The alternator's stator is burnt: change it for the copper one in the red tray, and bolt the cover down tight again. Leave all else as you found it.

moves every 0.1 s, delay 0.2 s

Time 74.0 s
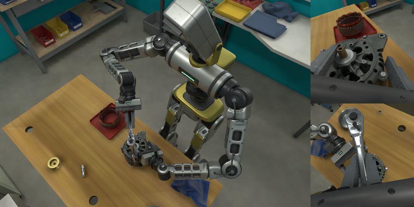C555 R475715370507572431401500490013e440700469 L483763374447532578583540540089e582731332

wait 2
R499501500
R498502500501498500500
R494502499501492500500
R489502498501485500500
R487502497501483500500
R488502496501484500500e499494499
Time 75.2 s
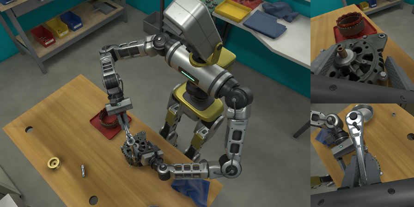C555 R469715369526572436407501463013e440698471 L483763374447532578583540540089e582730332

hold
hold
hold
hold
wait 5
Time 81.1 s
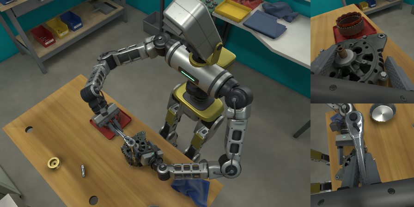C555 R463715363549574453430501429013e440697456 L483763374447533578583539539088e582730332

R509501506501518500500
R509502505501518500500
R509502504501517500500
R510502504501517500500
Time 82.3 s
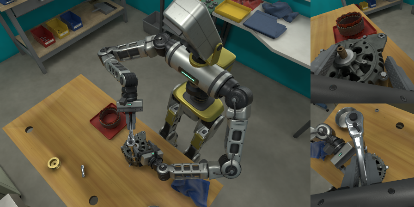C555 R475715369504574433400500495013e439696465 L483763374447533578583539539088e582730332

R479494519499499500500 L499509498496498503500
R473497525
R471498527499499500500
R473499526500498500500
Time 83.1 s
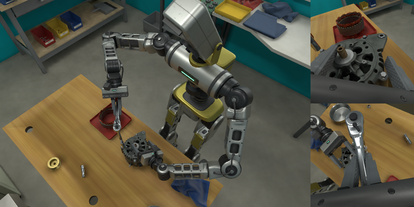C555 R458711385507574433400502492013e442690489 L483763374447533578583539539088e582730332

R500506500
hold
hold
hold
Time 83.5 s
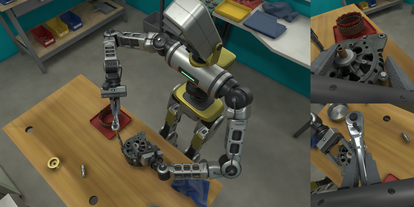C555 R457713387506574433400501492013e443690493 L483763374447533578583539539088e582730332

hold
R499499500
hold
R499499500499500500500
R499500499
R500500498
R500501498
R499501499
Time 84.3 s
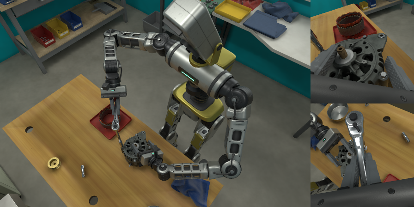C555 R457713387506574433400501492013e443690493 L483763374447533578583539539088e582730332

R499502500
R499502501
hold
hold
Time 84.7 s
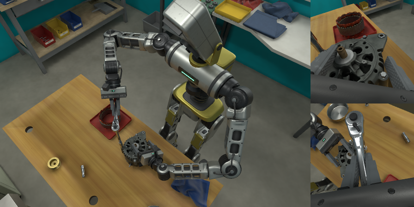C555 R457714386506574433400501492013e443690493 L483763374447533578583539539088e582730332

hold
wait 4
R500500501
R501500503
R502500504
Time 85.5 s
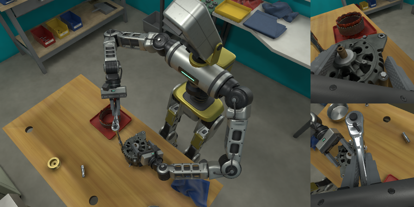C555 R457714387506573432400501492013e444690494 L483763374447533578583539539088e582730332

hold
R498500499
R496500497
R495500496
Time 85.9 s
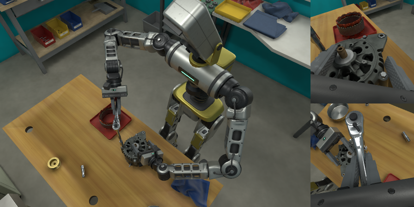C555 R457714388506573432400501492013e444690495 L483763374447533578583539539088e582730332

R496500496
R499501498
R503500499
R505500500
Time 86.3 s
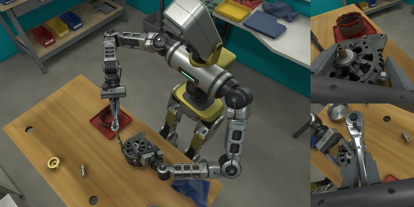C555 R456714387507573433400502491013e444690493 L483763374447533578583539539088e582730332

R504500500
R500500500
R497500501
R496500501
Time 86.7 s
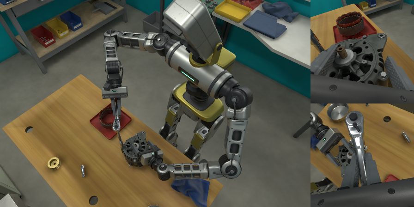C555 R458714387506573432400501492013e444690493 L483763374447533578583539539088e582730332

hold
hold
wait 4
R498500500
hold
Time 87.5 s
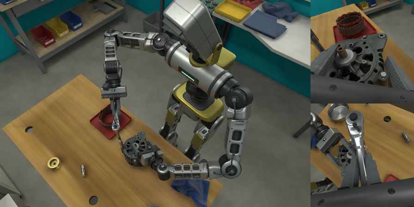C555 R457714387507573432400502492013e444690494 L483763374447533578583539539088e582730332

R496500500
hold
R499500499
R503500497
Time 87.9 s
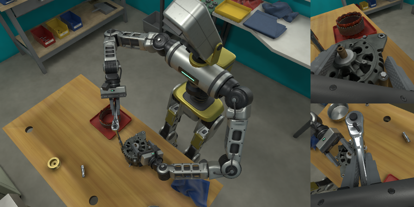C555 R456715387507573432400502492013e444690494 L483763374447533578583539539088e582730332

R505499497
R505500497
R502500500
R499500503
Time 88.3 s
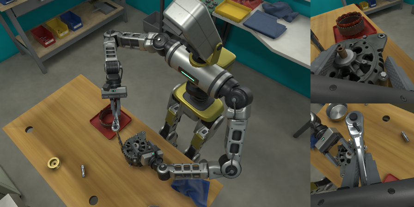C555 R457714387505574433400500492013e443690493 L483763374447533578583539539088e582730332

R498500504
R498500504
R499500500
R500500497
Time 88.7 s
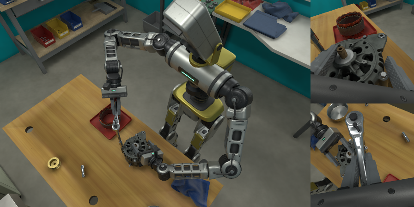C555 R457715388506573432400501492013e444690495 L483763374447533578583539539088e582730332

R500500497
hold
hold
hold
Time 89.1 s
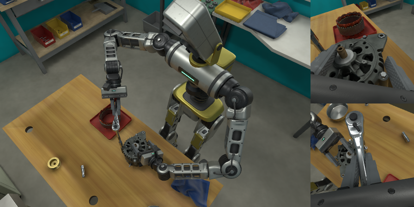C555 R457715387506573432400501492013e444690494 L483763374447533578583539539088e582730332

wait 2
R499500500
R498501500501498500500
R493501499501492500500
R489501498501485500500e498498497
R488501497501483500500
R489501497501484500500
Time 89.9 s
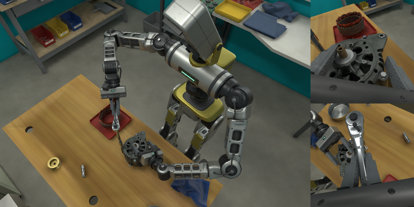C555 R456715387510573433401501486013e444690494 L483763374447533578583539539088e582730332

R493499498500489500500
hold
hold
hold
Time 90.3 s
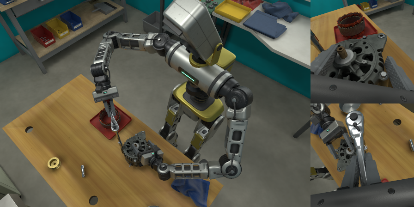C555 R452715386524573436405502467013e443691491 L483763374446532578582539541088e583731333

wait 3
R504500502500505501500
R508501503501513501500
R511501502501517500500
R509500501501515500500
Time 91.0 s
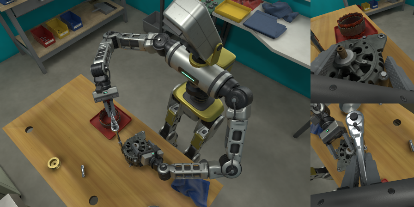C555 R452715386521573435405501470013e443690492 L483763374446532578582539541088e583731333

R503500500500504500500
R495500499500492499500
R494500498500486499500 L500509497495502502500
R496500498500484500500 L500509497495504502500
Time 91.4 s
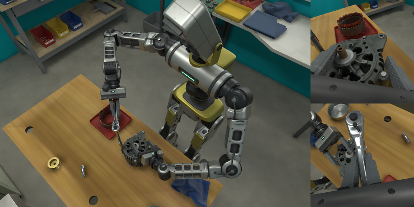C555 R456716387509574433401500488013e444690494 L483763374446531578582539541088e583731333

R499500498500484499500 L500509496495506502500
R500500497500480500500 L501509496494508502500
R496500496501476500500
R492500495501475499500
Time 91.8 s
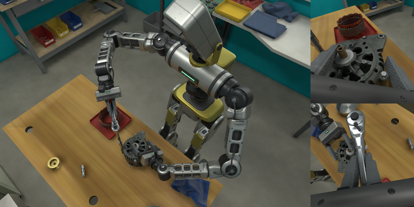C555 R454716386520574435404501471014e443690492 L483763374447530579582539541088e582731333

R490500494500475498500
R490500494500476498500
R490500493500478498500 L501510496493506502500
R490500493500479498500 L500510496493505502500
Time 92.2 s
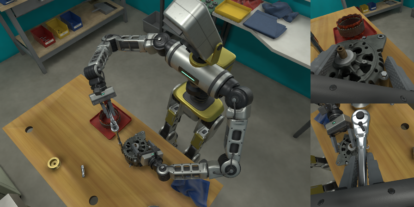C555 R450716385535574443415500448017e441692485 L483763374447530579583539540088e582731333

R491500493501480499500 L500510496493503502500
R491500492501481499500 L500510496493501502500
R491500491501483499500 L500510497493500502500
R492500491501484500500 L500510497494499502500
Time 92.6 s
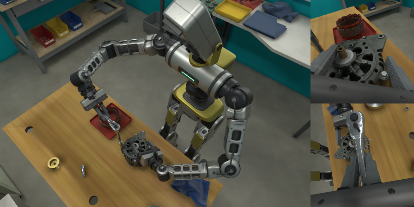C555 R446716382549574453430500428013e439694474 L483763374448530580583539540088e581731333

R493500491500485500500
R494500492500486500500 L500510498495498503500
R497500495500491500500
hold
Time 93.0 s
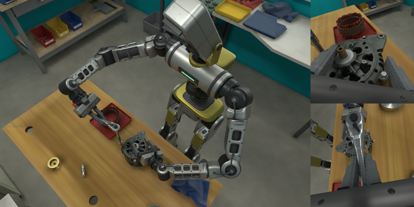C555 R442716378559574467450501413013e439693460 L482763374447532579583539540088e582731333

R499500500
hold
R499500499501500500500
hold
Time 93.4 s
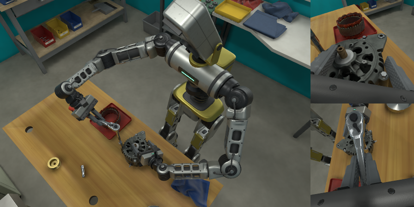C555 R442716377562573472458501409013e439692455 L482763374447532578583539540088e582731332

L500510498495499503500
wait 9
R500500501501501500500
R502500502501507501500
R504499504501513501500
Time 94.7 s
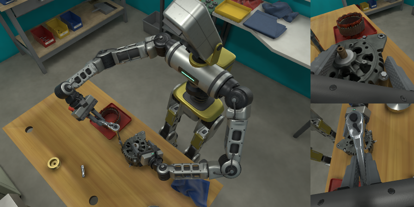C555 R442716377562574472457501410013e439692455 L482763374447532578583539540088e582731332

R505500506501515501500
R505500507500516500500
R505500508500516500500e501499532
R506500507500516500500
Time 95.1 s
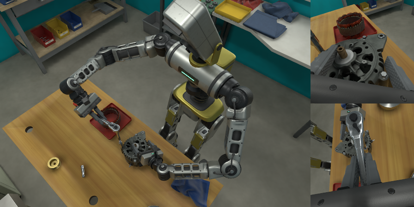C555 R444715378556574463443501418013e438693463 L482763374447532578583539540088e582731332

R507500506500516500500
R507500506500515500500
R507500505500515500500
R507499504501514500500
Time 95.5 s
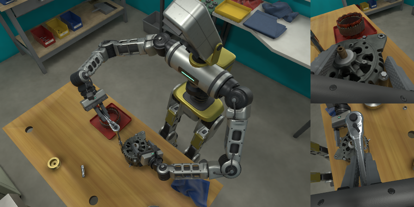C555 R446715381546574451427501432013e439693477 L482763374447532578583539540088e582731332

R504494502501509500500
R502488502
R505486506
R511490511
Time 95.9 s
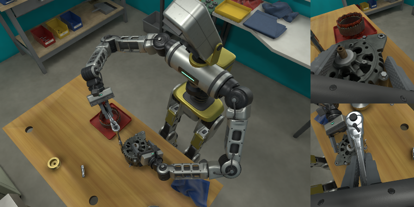C555 R449715384534575443414501450013e441692484 L482763374447532578583539540088e582731332

R517494519499499499500
R523497525499498499500
R525499527500498500500
R525500526500498500500
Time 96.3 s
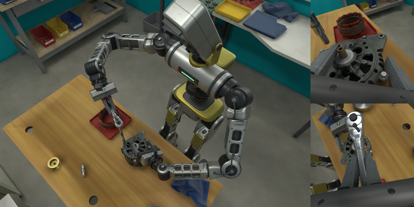C555 R454711389534574442413501450013e442689489 L482763374447532578583539540088e582731332

R521500521
R515501515500499499500
R507505508
R502508502
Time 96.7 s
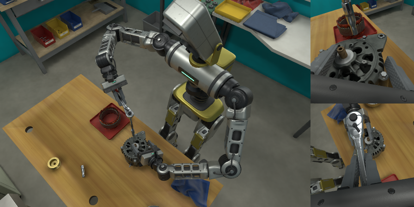C555 R465711400535574443414500448013e447685501 L482763374447532578583539540088e582731332

R499505500
hold
hold
hold
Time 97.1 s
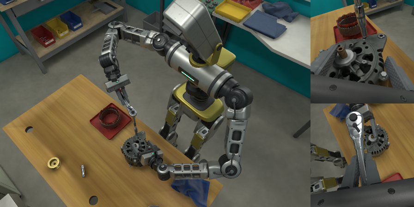C555 R467713402536574443415501448013e448685504 L482763374447532578583539540088e582731332

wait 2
R500501500
R500503500
hold
R499501499
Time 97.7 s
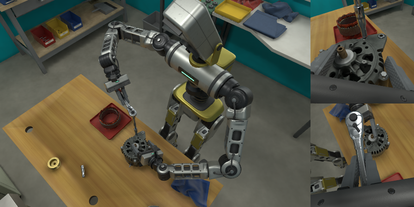C555 R467714402536574443415501448013e448685504 L482763374447532578583539540088e582731332

R499501500
R499502501
hold
hold
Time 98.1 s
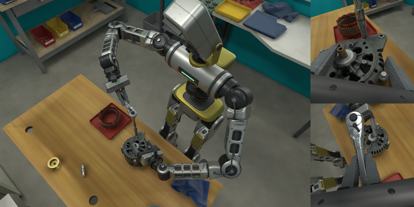C555 R467714402536574443415501448013e448685504 L482763374447532578583539540088e582731332

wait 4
R500501501
R501501502
R501501503
hold
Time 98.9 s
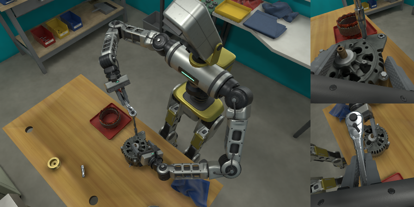C555 R467714402536574442415501448013e449684505 L482763374447532578583539540088e582731332

R498500500
R497500497
R496500496
R496501496
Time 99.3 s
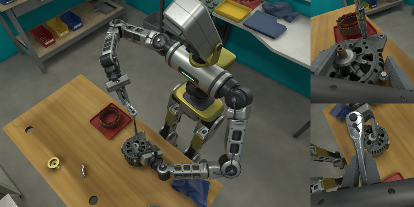C555 R467715403536573442415500448013e450684506 L482763374447532578583539540088e582731332

R499501498
R503501499
R505501500
R504501500
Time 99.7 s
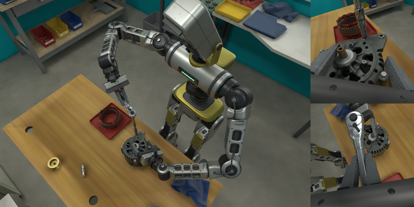C555 R466714402537574443415502447013e448685504 L482763374447532578583539540088e582731332

R500501500
R497501500
hold
hold
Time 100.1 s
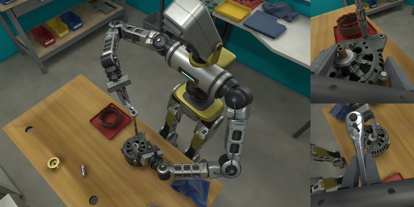C555 R468714402535574443415500448013e449684505 L482763374447532578583539540088e582731332

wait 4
R498501500
R497501500
R496501501501500501500
R496500501
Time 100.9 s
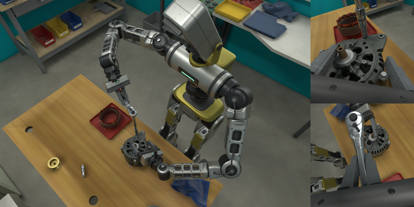C555 R467715403536573443415501448013e449685505 L482763374447532578583539540088e582731332

R499500499
R502500497
R503500496
R503501496
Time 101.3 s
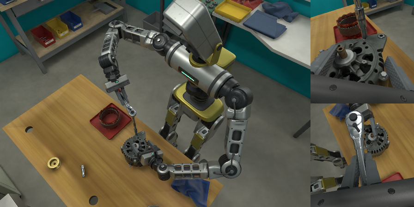C555 R466715403536574443415501448013e449685505 L482763374447532578583539540088e582731332

R502501499
R500501504
R498501506
R498500505
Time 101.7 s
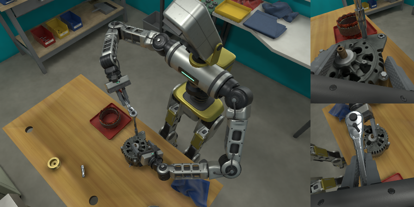C555 R467715402535574443415500448013e448685504 L482763374447532578583539540088e582731332

R498500500
R499500496
R499500496
hold
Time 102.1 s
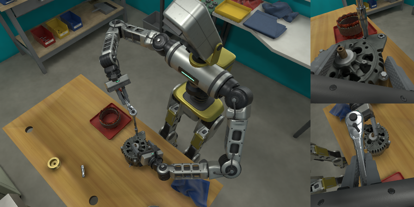C555 R467715403536574443415501448013e450684506 L482763374447532578583539540088e582731332

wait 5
R498501498
R496501497501500501500
R496501496
R496501497
